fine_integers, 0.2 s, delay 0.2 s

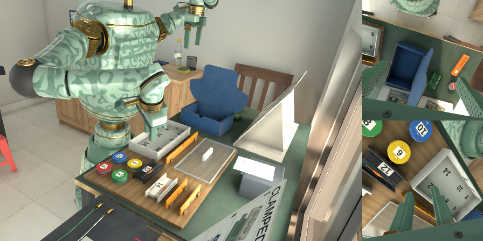R 411 -319 126, -17 31 -93, -81 49 31, 28. L 330 138 337, 0 0 -100, 0 100 0, 110. Camera 765 -920 519, -35 83 -44, 90 43 10
41124,-31878,12624,-14736,27157,5669,2757,33014,13776,33662,0,31414,22,11000

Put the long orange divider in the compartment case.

44854,-23089,11404,-19209,24788,3010,2756,33020,13790,33665,-1,31419,4,11000
